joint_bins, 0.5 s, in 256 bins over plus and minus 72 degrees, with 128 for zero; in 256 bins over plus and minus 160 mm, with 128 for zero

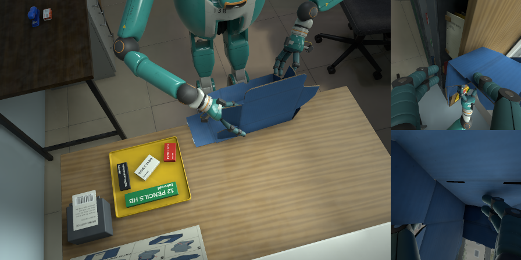R joints 41 42 -42 90 85 -38 -148, 526 -64 820, 35 75 -55, -93 25 -26, 98, tips 0 -58 146, 12 57 146, -12 58 147. L joints 31 71 -55 138 21 -45 -97, 373 153 848, 56 -45 -69, 80 9 59, 65, tips 0 42 145, 12 -40 146, -12 -40 146. Torso joints 481. Base. Camera 1038 -294 1774, -48 5 -88, 22 97 -6

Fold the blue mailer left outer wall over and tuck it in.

128 128 128 128 128 128 128 201 128 126 128 128 129 128 128 128 128 124 121 132 125 116 131 132 132 128 128 129 128 128 128 128 128 128 128 128 128 128
